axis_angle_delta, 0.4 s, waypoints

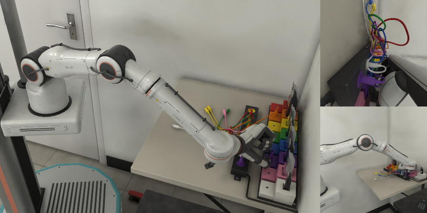R 888 -298 42, 80 -17 -57, 28 95 12, 10, tips 25 44 155, 25 89 156, 9 62 104, -14 57 92, -30 56 81. Base. Camera 392 -1119 919, 8 79 -61, 100 -9 2

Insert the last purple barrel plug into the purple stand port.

position: -3.1 1.1 2.6; rotation: 0.96 0.19 -0.20 0.9; gripper: 1.4; thumb: 0.0 -0.2 0.0; index: 0.0 0.2 0.0; middle: 0.0 0.0 0.1; ring: 0.0 0.0 0.2; little: 0.0 0.0 0.4
base: 0.0 0.0 0.0
